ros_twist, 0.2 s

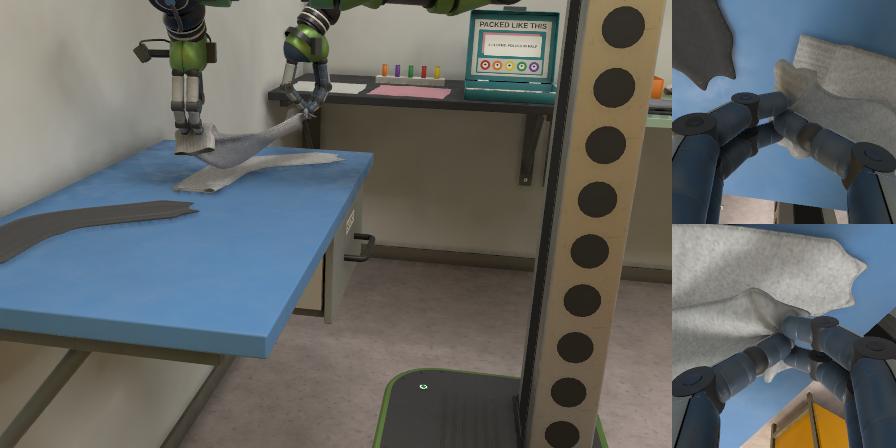R 417 -21 913, 0 0 -100, -73 -68 0, 0, tips 0 -4 140, 12 7 144, -12 5 144. L 545 241 915, 0 0 -100, 13 -99 0, 0, tips 0 2 139, 12 -6 144, -12 -6 144. Base. Camera 117 1297 1127, 17 -93 -32, -98 -18 3

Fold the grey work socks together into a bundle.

right_twist: {linear: {x: 0.000, y: 0.000, z: 0.000}, angular: {x: 0.00, y: 0.00, z: 0.00}}
right_gripper: {position: 0.000}
right_thumb: {thumb_x: 0.000, thumb_y: 0.000, thumb_z: 0.000}
right_index: {index_x: 0.000, index_y: 0.000, index_z: 0.000}
right_middle: {middle_x: 0.000, middle_y: 0.000, middle_z: 0.000}
left_twist: {linear: {x: 0.000, y: 0.000, z: 0.000}, angular: {x: 0.00, y: 0.00, z: 0.00}}
left_gripper: {position: 0.000}
left_thumb: {thumb_x: 0.000, thumb_y: 0.000, thumb_z: 0.000}
left_index: {index_x: 0.000, index_y: 0.000, index_z: 0.000}
left_middle: {middle_x: 0.000, middle_y: 0.000, middle_z: 0.000}
cmd_vel: {linear: {x: 0.010, y: -0.096}, angular: {z: 0.00}}
